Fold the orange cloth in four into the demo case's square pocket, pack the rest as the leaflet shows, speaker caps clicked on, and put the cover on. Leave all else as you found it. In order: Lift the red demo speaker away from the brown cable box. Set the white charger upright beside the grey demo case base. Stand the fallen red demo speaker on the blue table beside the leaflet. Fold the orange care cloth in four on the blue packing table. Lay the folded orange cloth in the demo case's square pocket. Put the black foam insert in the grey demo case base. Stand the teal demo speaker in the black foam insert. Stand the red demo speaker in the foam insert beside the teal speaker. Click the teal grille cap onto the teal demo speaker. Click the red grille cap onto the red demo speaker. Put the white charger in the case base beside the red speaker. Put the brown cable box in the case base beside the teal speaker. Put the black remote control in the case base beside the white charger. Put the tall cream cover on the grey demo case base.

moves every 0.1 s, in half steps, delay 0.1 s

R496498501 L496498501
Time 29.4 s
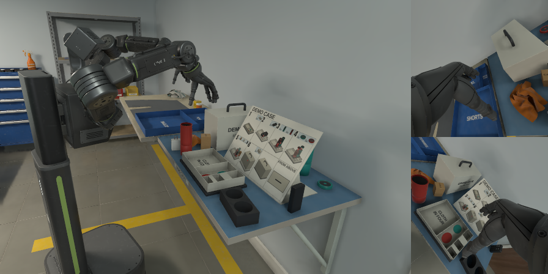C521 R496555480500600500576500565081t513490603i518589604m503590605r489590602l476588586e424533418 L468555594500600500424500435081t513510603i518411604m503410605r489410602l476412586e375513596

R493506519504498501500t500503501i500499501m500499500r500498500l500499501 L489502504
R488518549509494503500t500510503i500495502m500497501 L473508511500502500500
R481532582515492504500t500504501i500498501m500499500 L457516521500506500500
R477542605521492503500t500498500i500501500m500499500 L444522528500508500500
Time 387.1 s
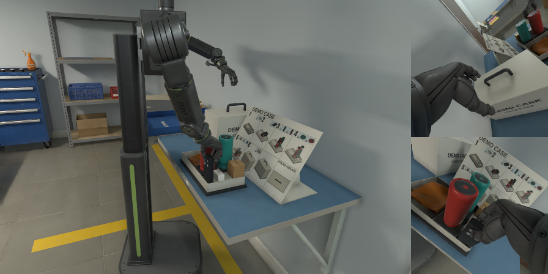C521 R504605464490597520586498550016t512523604i517551605m504551606r490549602l477547591e475502403 L534561620512598484440520578072t513503604i517419605m503419605r490418602l477418589e450495661

hold
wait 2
R498498500m500492497r500495498
R498496500
R498494500
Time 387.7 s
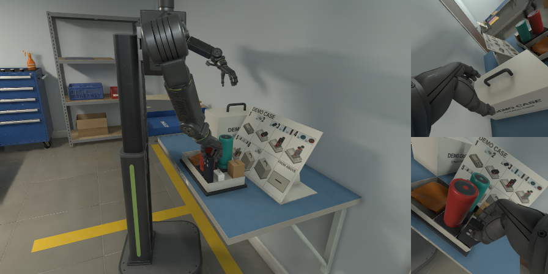C521 R504605464490597520586498550016t512523604i517551605m504551606r490550601l477547591e474502403 L534561620512598484440520578072t513503604i518419605m503419605r490418602l477418589e450495661

R498496500500502500500
R498498500500504502500
R498500502500504502500
R498498502500504502500
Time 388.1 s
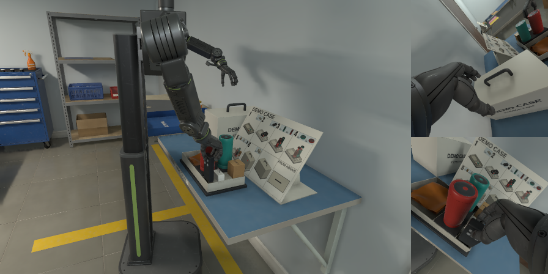C521 R504604465490597520587499549016t512523604i517551605m504551606r490550602l477547591e474502403 L534561620512598484440520578072t513503604i518419605m503419605r490418602l477418589e450495661

Rt501528489r501494497
hold
R498504500
R498508500r500496498
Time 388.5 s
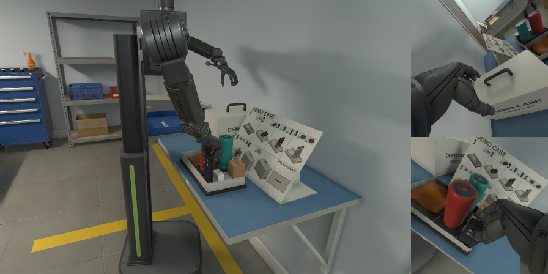C521 R504604465489597521588499548016t512523604i517551605m504551606r490550601l477547591e474502403 L534561620512598484440520578072t513503604i518419605m503419605r490418602l477418589e450495661

R498512500
R498514498
R498514498
R498498498
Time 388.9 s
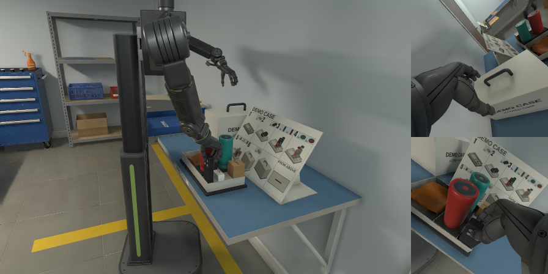C521 R504606465490597521588499548016t513523604i517551605m504551606r490550601l477547591e475503403 L534561620512598484440520578072t513503604i517419605m503419605r490418602l477418589e450495661

hold
hold
hold
hold
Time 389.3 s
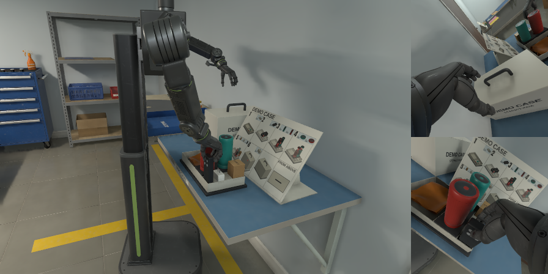C521 R504605465490597521588499548016t513523604i517551605m504551606r490550601l477547591e475503403 L534561620512598484440520578072t513503604i518419605m503419605r490418602l477418589e450495661

hold
R498498498
R500496498
R500494498
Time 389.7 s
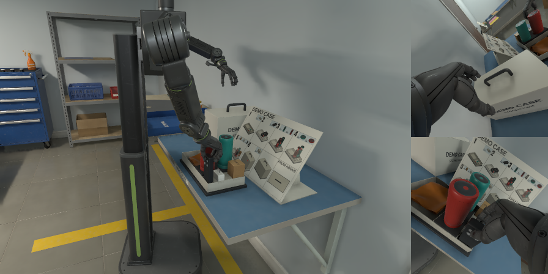C521 R504605465489597521588499548016t513523604i517551605m504551606r490550601l477547591e475503403 L534561620512598484440520578072t513503604i518419605m503419605r490418602l477418589e450495661

R500496498
R498500498502500502500
R498500498504500501500
R498498498504500501500
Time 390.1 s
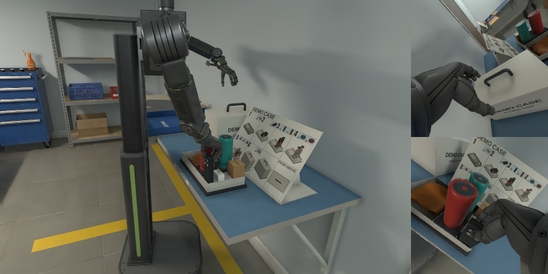C521 R504605465489597521588499548016t513523604i517551605m504551606r490550601l477547591e475502403 L534561620512598484440520578072t513503604i518419605m503419605r490418602l477418589e450495661

R500496498504500501500
R500496498504500501500
R500496498504500501500
R500496498504500501500
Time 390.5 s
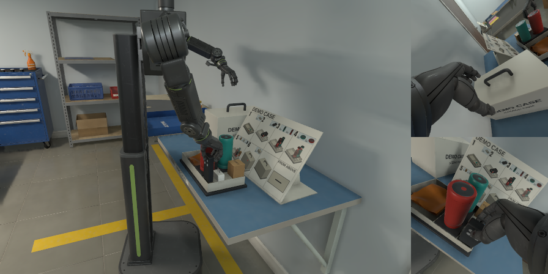C521 R504604465488596524588499548016t513523604i517551605m504551606r490550601l477547591e474502403 L534561620512598484440520578072t513503604i518419605m503419605r490418602l477418589e450495661

hold
hold
R498504500
R498508500
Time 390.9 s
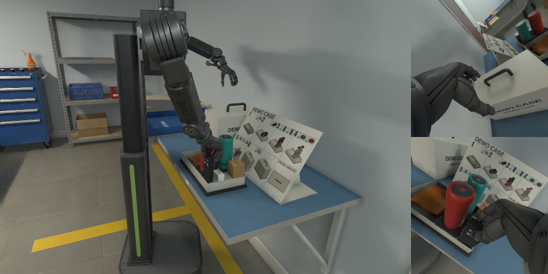C521 R505604464487596525588499548016t513523604i517551605m504551606r490550601l477547591e474502403 L534561620512598484440520578072t513503604i517419605m503419605r490418602l477418589e450495661

R498512500
R498514500
R498514498r501497499
R498512498
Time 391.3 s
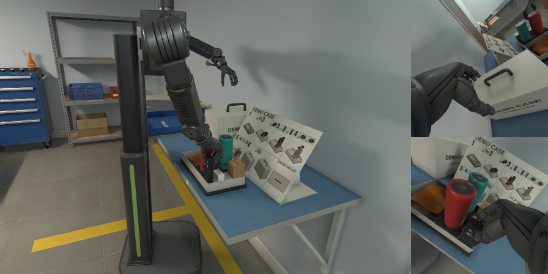C521 R505606465487596525588499548016t513523604i517551605m504551606r490550601l477547591e475503403 L534561620512598484440520578072t513503604i518419605m503419605r490418602l477418589e450495661

R498512498
R498512500
R498514500
R498514500
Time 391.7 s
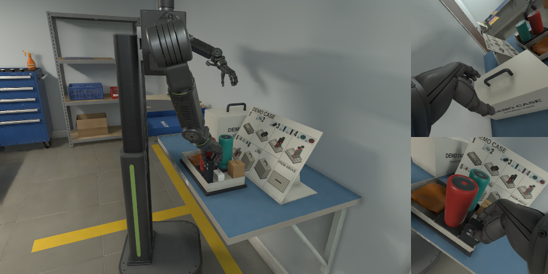C521 R505609465488596525588499548016t513523604i517551605m504551606r491550601l477547591e477505404 L534561620512598484440520578072t513503604i518419605m503419605r490418602l477418589e450495661

R498514498
R498512498
R498512498
R498512500
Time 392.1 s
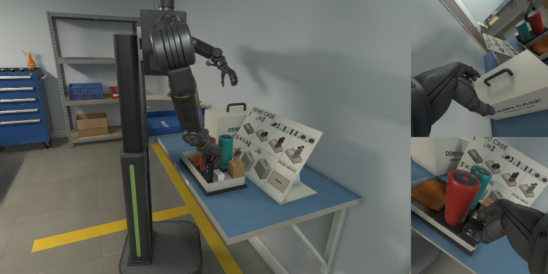C521 R505611464487596525588499548016t513523604i517551605m504551606r491550601l477547591e479507404 L534561620512598484440520578072t513503604i518419605m503419605r490418602l477418589e450495661

R498514500
R498514500
R498514498
R498512498
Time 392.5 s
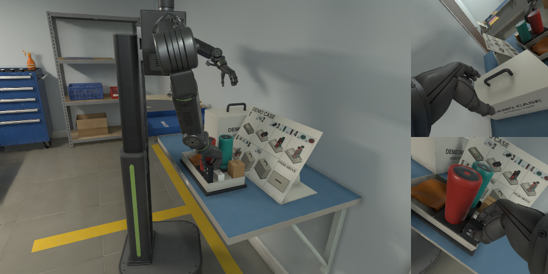C521 R505614465487596525588499548016t513523604i517551605m504551606r491550601l477547591e481509405 L534561620512598484440520578072t513503604i518419605m503419605r490418602l477418589e450495661

hold
R498498498
hold
hold
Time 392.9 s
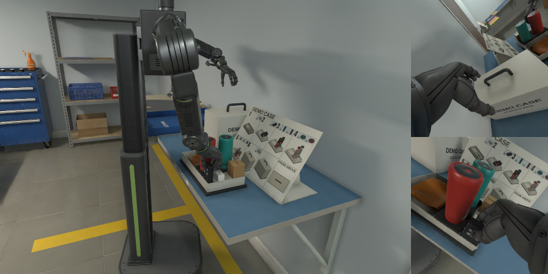C521 R504614465488596525588499548016t513523604i517551605m504551606r491550601l477547591e481509405 L534561620512598484440520578072t513503604i517419605m503419605r490418602l477418589e450495661

Rt501528489m500491496r500498499
hold
hold
Rt500518495i500490497m500494498r500498500
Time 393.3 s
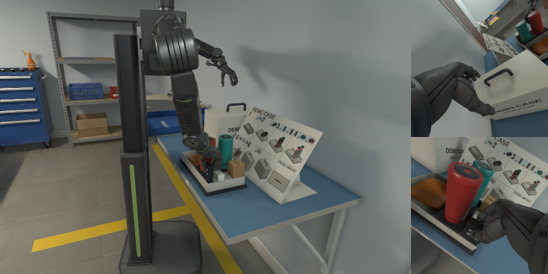C521 R504614464487596525588499548016t513523604i517551605m503551606r491551601l477547591e481509405 L534561620512598484440520578072t513503604i518419605m503419605r490418602l477418589e450495661

Rt500503500i500498500m500499500r500499500
Rt500499500i500501500m500501500r500501500l500501500
Rt500499500i500501500m500502500r500502500l500502500
Rt500499499i500502499m500502499r500503500l500503500
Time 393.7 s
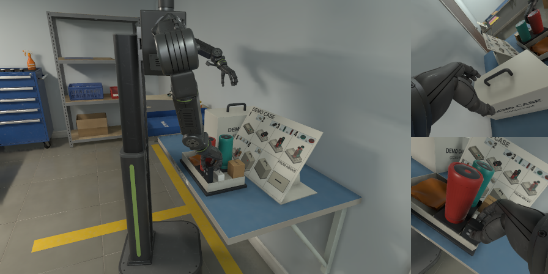C521 R504614464487596525588499548020t513521605i517553606m503552606r491552601l477548591e481509405 L534561620512598484440520578072t513503604i518419605m503419605r490418602l477418589e450495661

Rt500498500i500502500m500503500r500503500l500503500
R500500500t500494500i500508500m500509500r500508500l500508500
Rm500509500r500508501l500510501
Rt500498500m500506499r499506501l500510500
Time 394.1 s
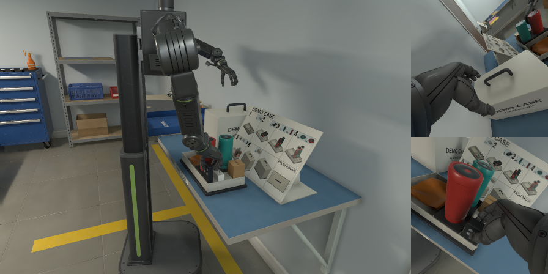C521 R505614464487596525588499548031t513516605i518560606m503560606r491559602l477556592e481509405 L534561620512598484440520578072t513503604i517419605m503419605r490418602l477418589e450495661

Rl500507500
Rr499501500
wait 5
R498494500
R498478500
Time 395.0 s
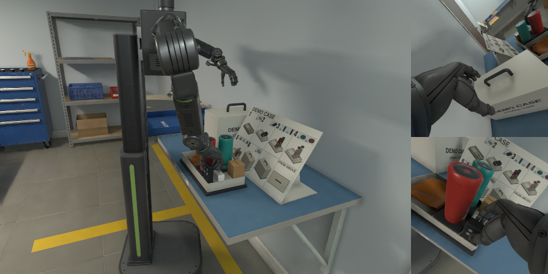C521 R505614465487596525588499548033t513517605i518562606m503562605r489562602l477563592e481509405 L534561620512598484440520578072t513503604i517419605m503419605r490418602l477418589e450495661

R498462500
R498456500
R498464500
R498478500
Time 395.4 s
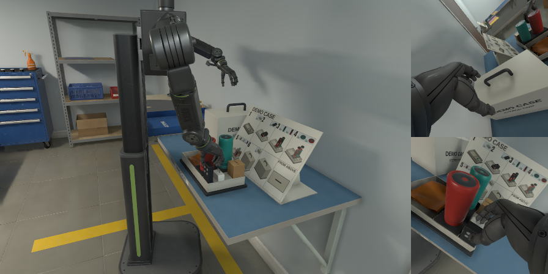C521 R505609464487596525588499548033t513517605i518562606m503562605r489562602l477563592e478505404 L534561620512598484440520578072t513503604i518419605m503419605r490418602l477418589e450495661

hold
hold
hold
R511472494499498496500 L502498488500504500500t500497500i500501500m500502500r500502500l500501501
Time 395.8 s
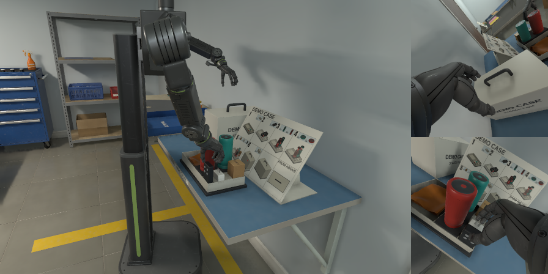C521 R505606465487596525588499548033t513517605i518562606m503562605r489562602l477563592e476503403 L534561620512598484440520578072t513503604i518419605m503419605r490418602l477418589e450495661

R525442490497498492500 L508500474498508498500t500491500i500507500m500507500r500507500l500506502
R541418481489500486500 L513506459498514498500t500486500i500512500m500512500r500512500l500510503
R551412477484502478500 L518512450496516499500t500494500i500511500m500512500r500511500l500509502
R563418475481500471500 L519518446496520499500t500495500i500504500m500505500r500505500l500507501
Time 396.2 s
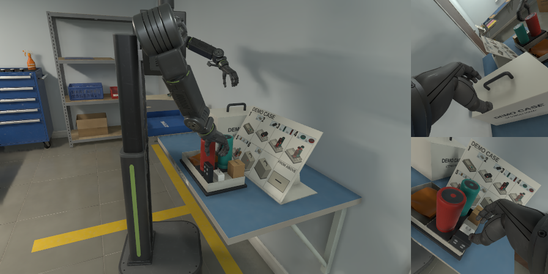C521 R510597462493597522587496548033t513517605i518562606m503562605r489562602l477563592e471498403 L536561615512598482445521581052t513493604i517428605m503428605r490428602l477426591e452496661

R573426474480496467500 L521520446494520499500t500499500m500500499r500503500
R578432479485486470500 L522524448496522499500t500489500i500504500m500501500
R579436485490474475500 L522524450496522499500t500498500i500502500m500502500
R571438490495464485500 L518524452495522497500t500493499i500504499m500503500
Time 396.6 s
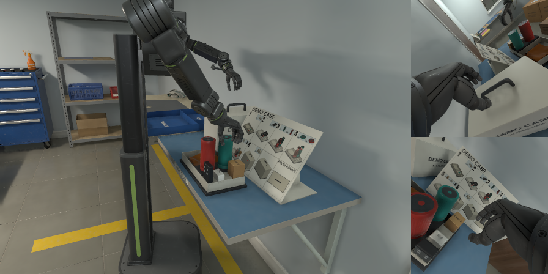C521 R523584458509599512583486553033t513517605i518562606m503562605r489562602l477563592e466490403 L540565606510597478455524586042t513487604i517432606m503431605r490432602l477431592e461501661

R566442493498460490500 L517524455495522497500t500503500i500501500m500501500
R558442496501458494500 L513524457495522497500
R557444499501458496500 L512524462495522497500i500499500
R557440499502458498500 L507524470495520497500
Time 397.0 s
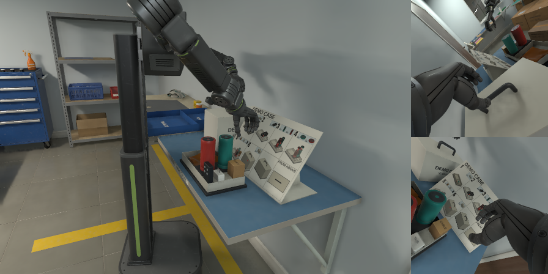C521 R534574457512598514567482572033t513517605i518562606m503562605r489562602l477563592e469485403 L543570598508596474468527591042t513488604i517434605m503433605r490432602l477431592e470507660

R556438497502460500500 L502524477497518496500
R552442495502468500500 L498524486497514496500
R546450494502476498500 L497520494498510498500
R530468495 L498514498
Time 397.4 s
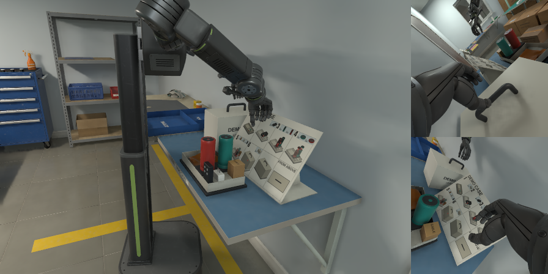C521 R545563457509598517548481586033t513517605i518562606m503562605r489562602l477563592e474487403 L544574594507596471478529593043t513488604i517433605m503433605r490432602l477431592e476512658

R514482498 L498506500500504500500
hold
hold
hold
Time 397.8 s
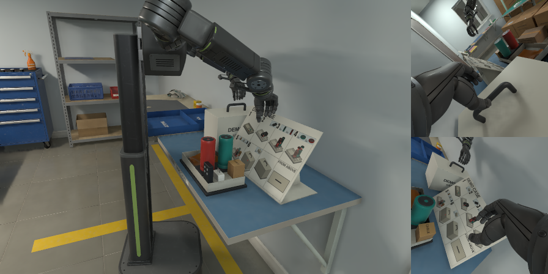C521 R547561456509598518546480586033t513517605i518562606m503562605r489562602l477563592e474488403 L544575594506596471480529593043t513488604i517433605m503433605r490432602l477431592e477513657

hold
hold
hold
L498498502
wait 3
L496522501
L496546501
L496562499
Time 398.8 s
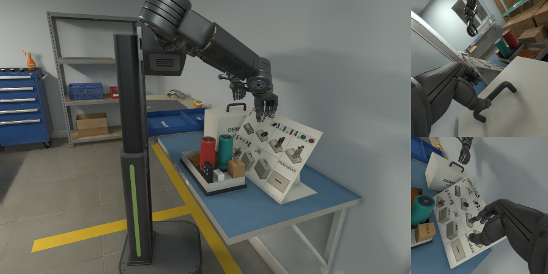C521 R547561456509598518546480586033t513517605i518562606m503562605r489562602l477563592e474488403 L544577594506596471480529593043t513488604i517433605m503433605r490432602l477431592e477514657

L498558498e514522489
L498540500500498500500e511510494
Le506504497
hold
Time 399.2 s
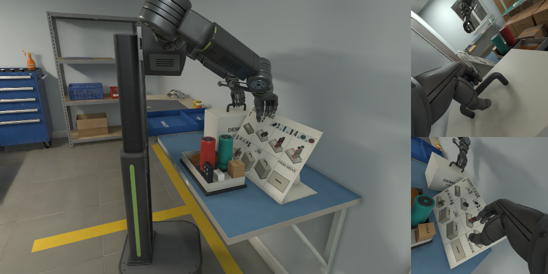C521 R547561456509598518546480586033t513517605i518562606m503562605r489562602l477563592e474488403 L544586594506596471480530593043t513488604i517433605m503433605r490432602l477431592e479517656

hold
hold
Lt500497500i500502500m500502500r500503500l500502500
Lt500495500i500505500m500505500r500505500l500504500
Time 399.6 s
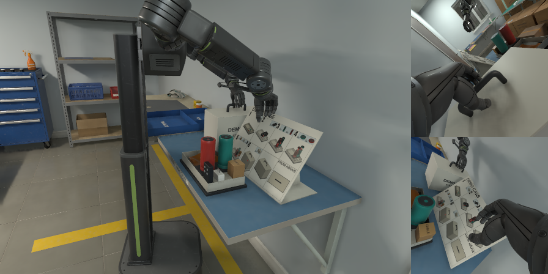C521 R547561456509598518546480586033t513517605i518562606m503562605r489562602l477563592e474488403 L544586594506596471479530593042t513488604i517433605m503433605r490433602l477431592e479517656

Lt500495500r500505500l500504500
Lt500496500i500504500m500505500r500505500l500504500
Lt500496500i500504500m500505500r500505500l500504500
Lt500496500i500504500m500505500r500505500l500504500
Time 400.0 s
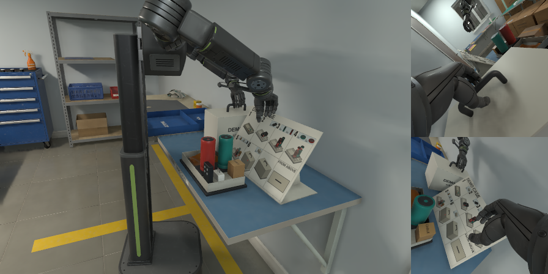C521 R547561456509598518546480586033t513517605i518562606m503562605r489562602l477563592e474488403 L544586594506596471479530593031t513483604i517439605m503440605r490439602l477437592e479517656

Lt500496500i500504500m500505500r500505500l500504500
Lt500496500i500504500m500505500r500505500l500505500
Lt500496500i500504500m500505500r500505500l500505500
Lt500496500i500504500m500505500r500505500l500505500
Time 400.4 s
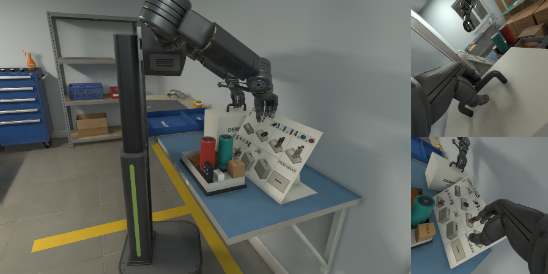C521 R547561456509598518546480586033t513517605i518562606m503562605r489562602l477563592e474488403 L544586594506596471479530593022t513479604i517444605m503445605r490445602l476442592e479517656

Lt500496500i500504500m500505500r500505500l500506500
Lt500496500i500504500m500505500r500505500l500506500
Lt500495500i500504500m500505500r500505500l501506500
Lt500495500i500504500m500505500r500505500l501506500
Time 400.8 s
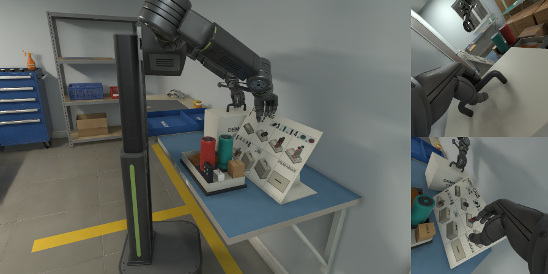C521 R547561456509598518546480586033t513517605i518562606m503562605r489562602l477563592e474488403 L544586594506596471479530593010t513473605i517449605m503452605r490452602l477450592e479517656

Lt500495500i500504500m500505500r500505500l500506500
Lt500495500i500505500m500505500r500504500
Lt500495500i500505500m500503500l500501499
Lt500495500i500499500
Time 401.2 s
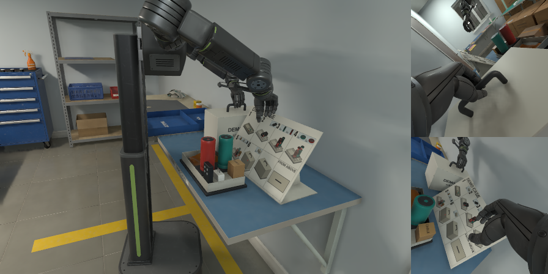C521 R547561456509598518546480586033t513517605i518562606m503562605r489562602l477563592e474488403 L544586594506596471479529593000t513468605i517453606m503458605r490457602l476454592e479517656

Lt500491497i500506498m500502499r500504500l501502499
Lt503475487i499515493m500506496l500501500
Lt506463474i499523487m501511493l501502499
Lt506462471i499525486m501511493r502507496l501503499
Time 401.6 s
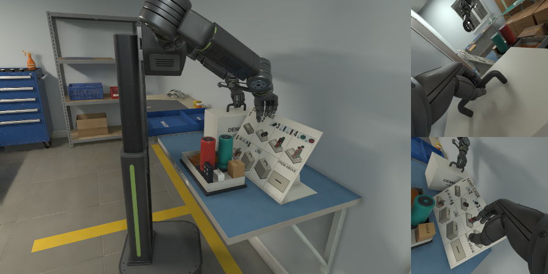C521 R547561456509598518546480586033t513517605i518562606m503562605r489562602l477563592e474488403 L544587594506596471479529593000t514462603i517455604m503461603r489460603l476454592e479517655

Lt504469480i499520490m501506497
Lt503476486i499518492m500503499r501504498
Li499519491r500501499
Lt502472482i498522489m500504497
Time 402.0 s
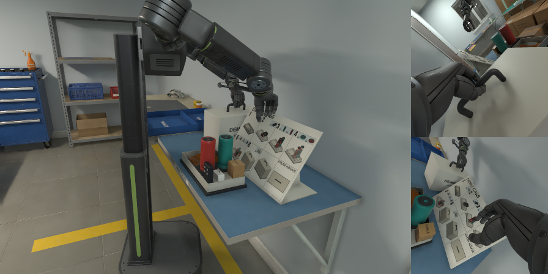C521 R547561457509598518546480586033t513517605i518562606m503562605r489562602l477563592e474488403 L544587594506596471479530593000t515461603i518454605m503463603r491463601l477456591e479517656

Lt503470480i498523488m501505497r500502499l500502500
Lt502476486i499519491m501503499r500501500
Lm501502499
Li499520490l501503499
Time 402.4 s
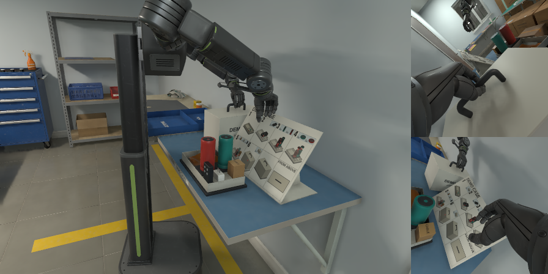C521 R548561457509598518546480586033t513517605i518562606m503562605r489562602l477563592e474488403 L544587594506596471479530593000t514461602i516454605m503463603r490462601l476456592e479517655

Lt501476486m501503498r500502499
hold
Lt501474484i498520490m500504498
hold
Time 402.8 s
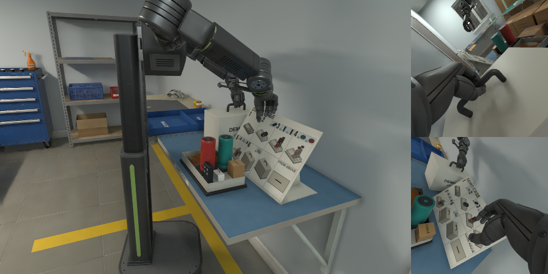C521 R547561456509598518546480586033t513517605i518562606m503562605r489562602l477563592e474488403 L544587594506596471479530593000t515462603i518454605m504463603r490463601l476457592e479517655

L496494501l502503499
Lm501503498
hold
L498494500
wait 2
